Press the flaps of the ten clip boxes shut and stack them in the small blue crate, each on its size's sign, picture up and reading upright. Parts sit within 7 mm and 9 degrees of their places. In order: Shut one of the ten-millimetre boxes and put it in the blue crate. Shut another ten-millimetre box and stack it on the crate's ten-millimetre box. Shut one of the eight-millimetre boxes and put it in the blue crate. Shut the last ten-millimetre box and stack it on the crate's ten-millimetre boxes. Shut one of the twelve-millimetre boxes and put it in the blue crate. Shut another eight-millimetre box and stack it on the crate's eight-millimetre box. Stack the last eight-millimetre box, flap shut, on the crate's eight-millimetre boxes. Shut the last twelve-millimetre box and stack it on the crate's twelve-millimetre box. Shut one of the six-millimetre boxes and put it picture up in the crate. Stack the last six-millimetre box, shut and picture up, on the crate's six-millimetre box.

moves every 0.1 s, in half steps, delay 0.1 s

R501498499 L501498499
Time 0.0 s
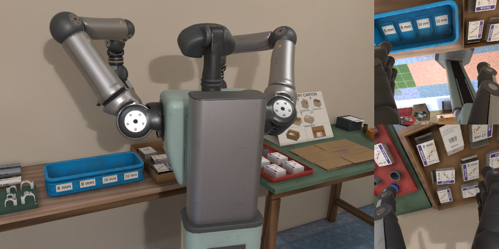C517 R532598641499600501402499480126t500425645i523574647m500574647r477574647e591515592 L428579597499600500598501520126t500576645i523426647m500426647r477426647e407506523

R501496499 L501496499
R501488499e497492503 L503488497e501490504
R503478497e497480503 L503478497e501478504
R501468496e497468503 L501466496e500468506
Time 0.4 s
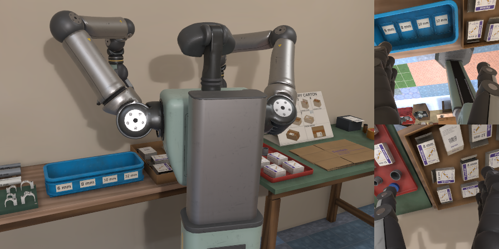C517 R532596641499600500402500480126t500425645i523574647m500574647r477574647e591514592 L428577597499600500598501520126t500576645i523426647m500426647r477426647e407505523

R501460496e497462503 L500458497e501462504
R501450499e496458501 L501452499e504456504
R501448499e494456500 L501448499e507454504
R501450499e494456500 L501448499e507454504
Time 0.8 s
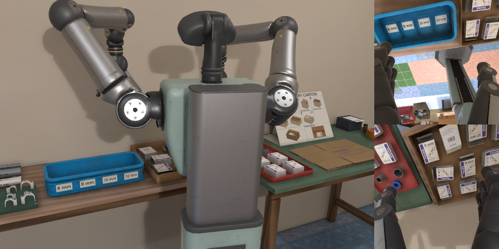C517 R532587641499600501402500480126t500425645i523574647m500574647r477574647e591505592 L428567597499600500598501520126t500576645i523426647m500426647r477426647e407497523

R501456499e496460501 L503456497e504458504
R501460499e497462503 L503462497e500462506
R501460496e497462503 L500462497e500462506
R501460496e497462503 L500458497e501460504
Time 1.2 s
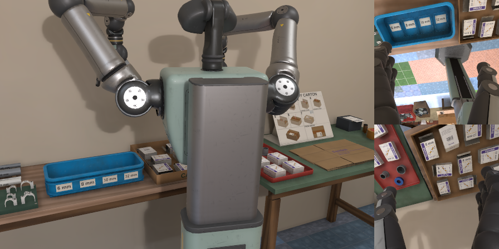C517 R532577641499600501402500480126t500425645i523574647m500574647r477574647e590496592 L428558597499600500598501520126t500576645i523426647m500426647r477426647e408487523

R501458499e497460503 L503458497e501458504
R501458499e497460503 L503458497e500458506
R503458497e496460501 L501456499e501460504
R501460499e496462501 L501458499e501460504
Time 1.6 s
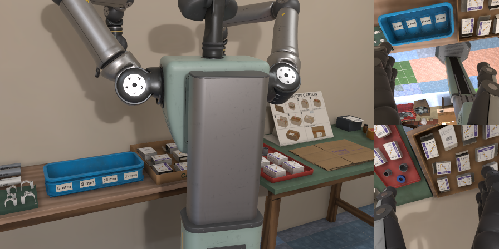C517 R532568641499600501402499480126t500425645i523574647m500574647r477574647e591487592 L428549597499600500598501520126t500576645i523426647m500426647r477426647e408478523

R501460499e497462503 L503460497e501460504
R500458497e497460503 L501458496e501460504
R501458496e497462503 L500460497e500460506
R503456497e497460503 L501458499e503460506
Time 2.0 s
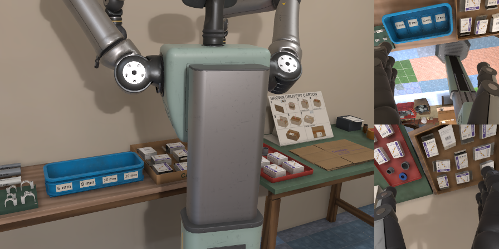C517 R532559641499600500402500480126t500425645i523574647m500574647r477574647e590478592 L428540597499600500598501520126t500576645i523426647m500426647r477426647e408469523

R501456499e496460501 L503456497e503458506
R501460499e496462501 L503458497e501460504
R503462497e497462503 L503460497e500462506
R503462497e497462503 L501462499e500462506
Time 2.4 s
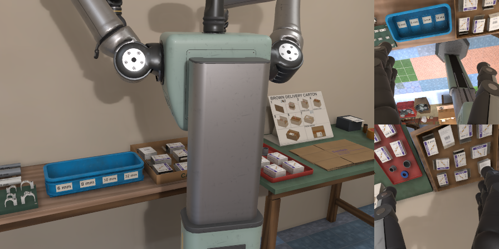C517 R532550641499600500402500480126t500425645i523574647m500574647r477574647e590469592 L428531597499600500598501520126t500576645i523426647m500426647r477426647e408460523

R500464497e497464506 L501464499e499462507
R500472497e499468507 L501472496e496466507
R503482497e497480506 L501482496e497478506
L501492499
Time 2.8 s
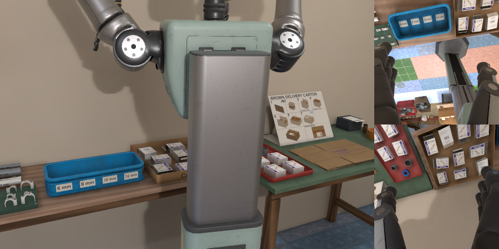C517 R532544641499600500402499480126t500425645i523574647m500574647r477574647e591461592 L428524597499600500598501520126t500576645i523426647m500426647r477426647e407452523

hold
R501498499
hold
hold
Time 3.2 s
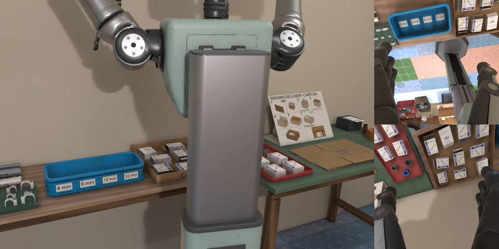C517 R532543641499600500402500480126t500425645i523574647m500574647r477574647e591460592 L428524597499600500598501520126t500576645i523426647m500426647r477426647e407451523

B500499499
B503496490
B509489475
B514481460
B518474446
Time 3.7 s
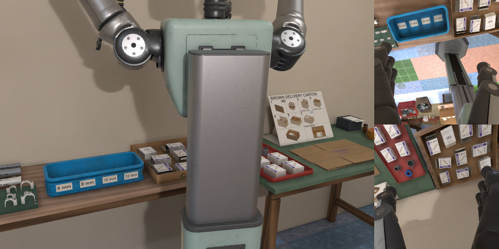C517 R537543641500600501401500483126t500425645i523574647m500574647r477574647e595460592 L431524601500600500599500516126t500576645i523426647m500426647r477426647e409451529

B521470437
B522468433
B521468434
B520469436
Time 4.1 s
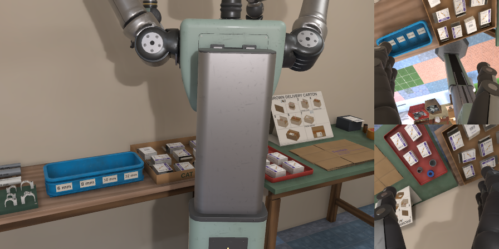C517 R576544649499600500400499501126t500425645i523574647m500574647r477574647e622460587 L464524628499600500600501498126t500576645i523426647m500426647r477426647e428451560

B517475446
B514480456
B509488472
B505494486
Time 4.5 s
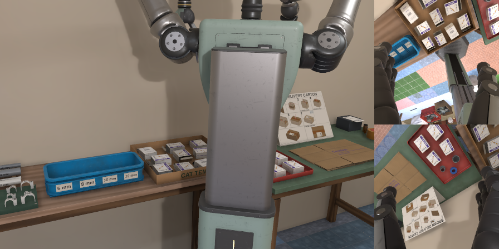C517 R610543645499600501402499518126t500425645i523574647m500574647r477574647e645460578 L497523644499600500598501481126t500576645i523426647m500426647r477426647e448451584

hold
hold
hold
hold
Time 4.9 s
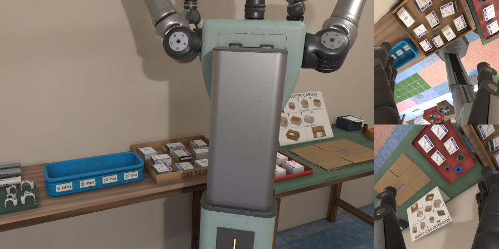C517 R613543645500600501402499520126t500425645i523574647m500574647r477574647e648460577 L500524647499600500598501479126t500576645i523426647m500426647r477426647e451451587

hold
hold
hold
hold
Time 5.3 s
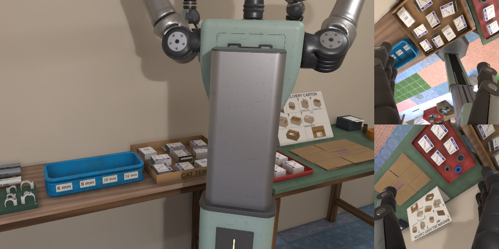C517 R614543645500600501402500521126t500425645i523574647m500574647r477574647e648460577 L500524647499600500598501479126t500576645i523426647m500426647r477426647e452451587

hold
hold
hold
L497498500
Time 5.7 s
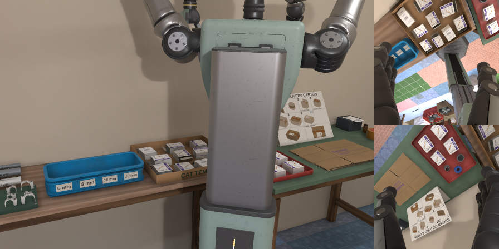C517 R613543645500600501402500520126t500425645i523574647m500574647r477574647e648460577 L500524646499600500598501479126t500576645i523426647m500426647r477426647e452451587

L490496502501498499500
L483496500503494497500
L473494499504494496500e480504486
R499498496 L466494501506492494500e476506479
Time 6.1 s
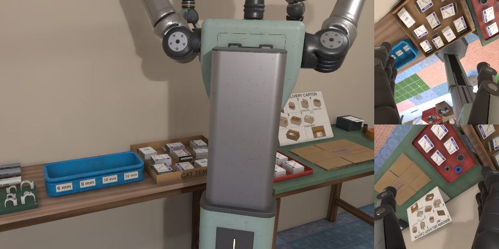C517 R614543645500600501402499520126t500425645i523574647m500574647r477574647e648460577 L498523647500600501598500481126t500576645i523426647m500426647r477426647e450452586

L462494499507492493500e471510478
L459496499507490493500e467514477
L456498502506490491500e466516475
L455500501505490489500e461520474
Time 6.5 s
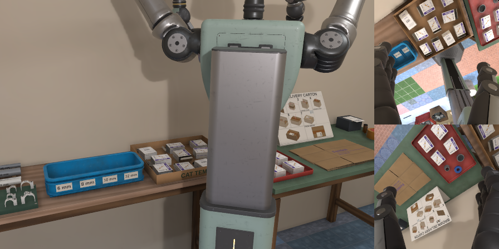C517 R613543645500600501402500520126t500425645i523574647m500574647r477574647e648460577 L489522648505600506599496487126t500576645i523426647m500426647r477426647e442454580

L453502499507488487500e456526471
L452506498507488487500e453532468
L452512495508490486500e453538468
L456518497507490484500e451544470
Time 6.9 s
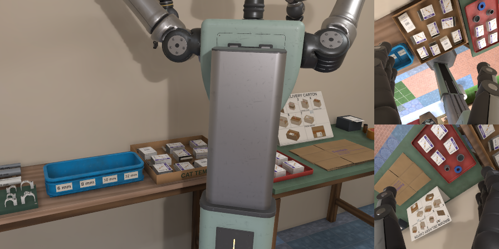C517 R613543645500600501402500520126t500425645i523574647m500574647r477574647e648460577 L479523649514598512599486496126t500576645i523426647m500426647r477426647e432460573

L462522496507490481500e453552474
L470528496507492479500e451560475
L480534498507494479500e454566481
L492540500507496479500e457570487
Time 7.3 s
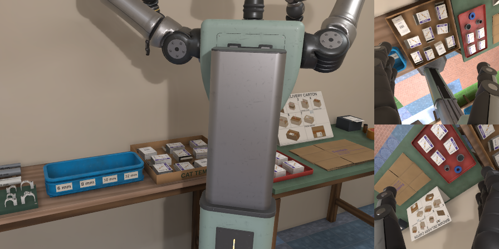C517 R613543645500600501402500520126t500425645i523574647m500574647r477574647e648460577 L469528649528594518596472501126t500576645i523426647m500426647r477426647e421472566

L504542501505498477500e463574495
L518544504504500476500e466580501
L534550505502502474500
L547552509502504474500
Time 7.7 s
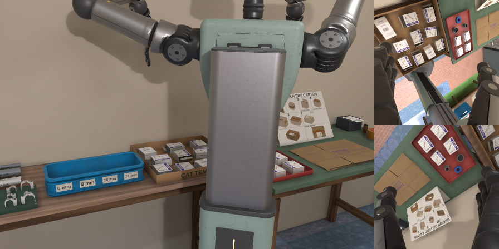C517 R613543645500600501402500520126t500425645i523574647m500574647r477574647e648460577 L469538650544587522589455502126t500576645i523426647m500426647r477426647e412490564

L558556512500504475500e486592534
L568562513493504476500e494590550
L574568513487502479500e504582559
L575578511481500482500e511582561
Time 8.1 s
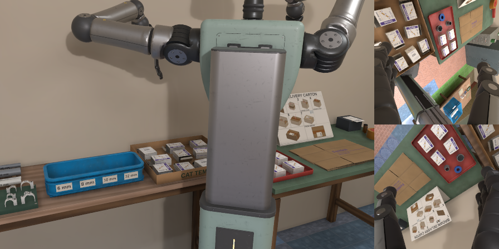C517 R613543645500600501402500520126t500425645i523574647m500574647r477574647e648460577 L481551653560577520579438500126t500576645i523426647m500426647r477426647e408509571

L577582507479498485500e518574562
L578582503474498489500e527560565
L582586496473500493500e534554569
L585586490474502498500e539546571
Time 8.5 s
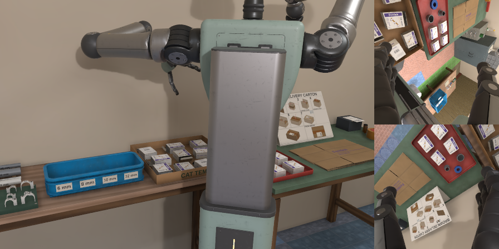C517 R613543645500600501402500520126t500425645i523574647m500574647r477574647e648460577 L498570656570571508570430512126t500576645i523426647m500426647r477426647e412524584

L583584486476502505500e545538571
L585580482477504506500e551532574
L583576477479504510500e554518571
L575572475483504514500e555510567
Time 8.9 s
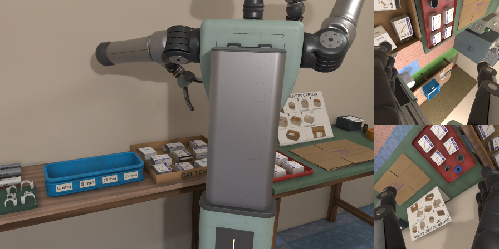C517 R613543645500600501402500520126t500425645i523574647m500574647r477574647e648460577 L517590653569572492571434524126t500576645i523426647m500426647r477426647e422533600

L566570475486506517500e561506567
L558568475489506520500e563500564
L548562479492506523500e565492560
L536560482495506526500e569482561
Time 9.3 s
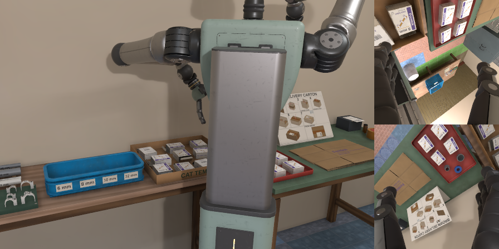C517 R613543645500600501402500520126t500425645i523574647m500574647r477574647e648460577 L531606649559578481580446528126t500576645i523426647m500426647r477426647e434534614

L525554488499504527500e566478553
L514550494502504527500e563474544
L503546500505504527500e563472541
L493542507508502527500e559468534
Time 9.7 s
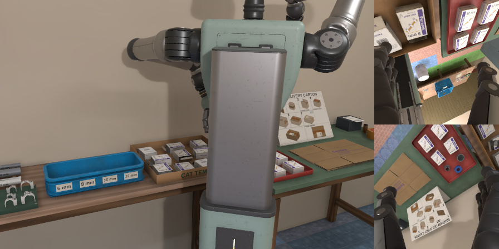C517 R614543645500600501402500520126t500425645i523574647m500574647r477574647e648460577 L537619647542587476589464526126t500576645i523426647m500426647r477426647e448530625

L486536512509502528500e558464529
L479528516510502527500e554466525
L475524520512500525500e550470523
Re497502503 L472518526512500522500e547470518
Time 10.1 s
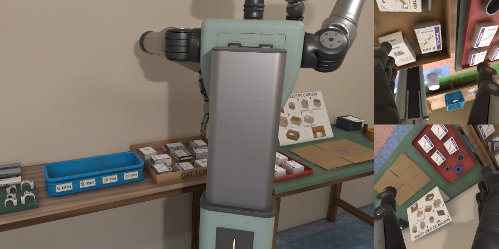C517 R614543645500600501402500520126t500425645i523574647m500574647r477574647e648460577 L533627650523595481596481523126t500576645i523426647m500426647r477426647e460522632

L472512526512500520500e546470516
Re496502507 L472508529512500520500e543472513
L474506527512500517500e538476509
L475502523510500515500e530482507
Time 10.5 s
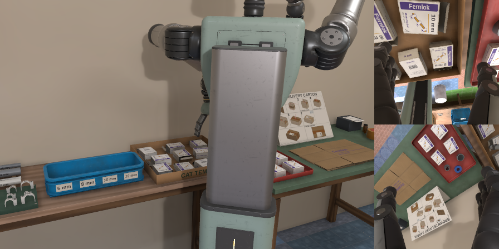C517 R614543645500600501402500520126t500425645i523574647m500574647r477574647e648459577 L527630657508599490597495522126t500576645i523426647m500426647r477426647e469515635

L478494523510500513500e528480505
L481498517509500511500e528486505
L485496516507500510500e521490504
L490496510e514498503
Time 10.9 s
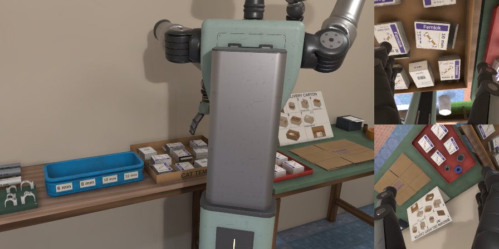C517 R614543645500600501402500520126t500425645i523574647m500574647r477574647e648460577 L522631662497600497598503522126t500576645i523426647m500426647r477426647e474511636

L493498504503500503500e507498501
L497498500
hold
hold
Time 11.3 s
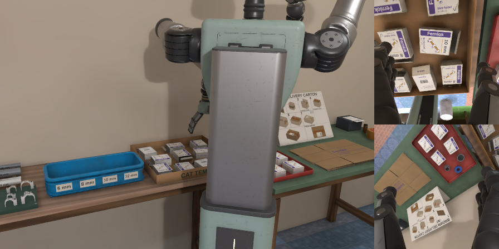C517 R614543645500600501402500520126t500425645i523574647m500574647r477574647e648460577 L520630664495600499597506522126t500576645i523426647m500426647r477426647e475510636

hold
hold
L501498496
L501496496
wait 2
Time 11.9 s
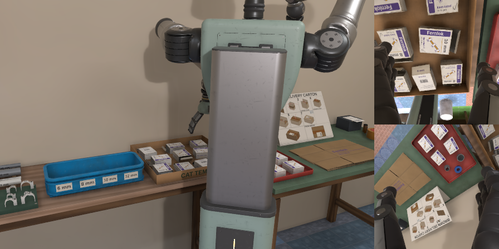C517 R614543645500600501402500520126t500425645i523574647m500574647r477574647e648460577 L520630664495600499597505522126t500576645i523426647m500426647r477426647e476510636

hold
L500512497500498500500t500496500i500504500m500504500r500504500e499522501
L501530499t500495500i500505500m500505500r500505500e500546503
L500548500500498500500t500495500i500505500m500505500r500505500e500562503
L501558501t500496500i500504500m500504500r500504500e510560504
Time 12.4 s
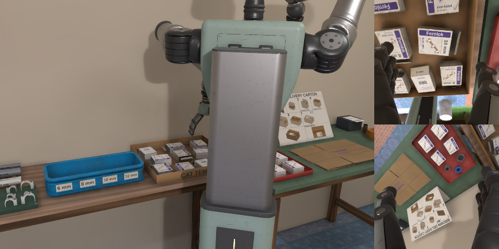C517 R614543645500600501402500520126t500425645i523574647m500574647r477574647e648460577 L520633664494600499597506523125t500573645i523429647m500429647r477429647e475514636

L500552497501498501500t500496500i500505500m500505500r500505500e513548501
L501536499e516528501
L503518497t500497500e508516500
Lt500496501i500502500m500502500r500502500e507506501
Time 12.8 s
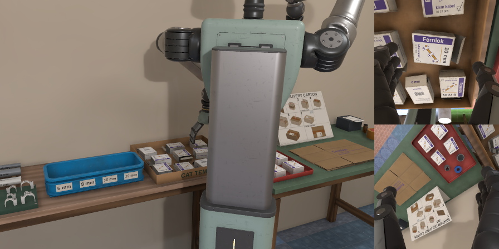C517 R614543645500600501402500520126t500425645i523574647m500574647r477574647e648460577 L520645664494600499597507524115t500568645i523435647m500435647r477435647e477524637

Lt500501500i500500499m500500499r500500499
Lt500500501i500501500m500501500r500501500
L497502497t500500499i500499500m500499500r500499500
L497516497
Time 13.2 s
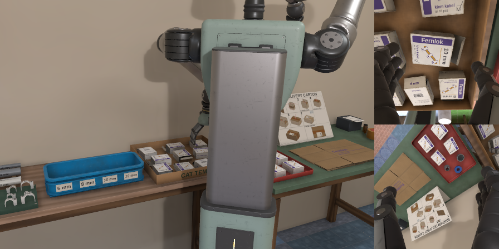C517 R614543645500600501402500520126t500425645i523574647m500574647r477574647e648460577 L520645664494600499597506524112t500567646i523437647m500437647r477437647e477524637

L497532497
L499540499
L499542499e511540497
L501540499e504546493
